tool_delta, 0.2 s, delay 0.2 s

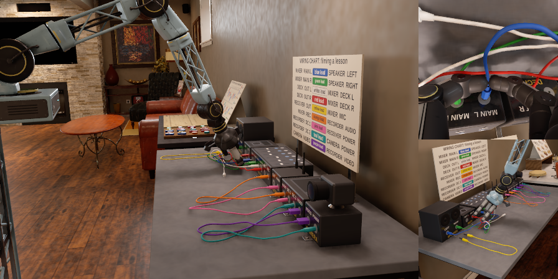R 117 437 1616, 43 87 24, -20 -16 97, 0, tips 0 -13 159, 30 122 159, 0 10 161, -30 123 159. Camera 469, -1 20 98, 100 3 0

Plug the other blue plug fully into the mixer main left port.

R489499506500500500501t500519486i500494505m500470477r500492506
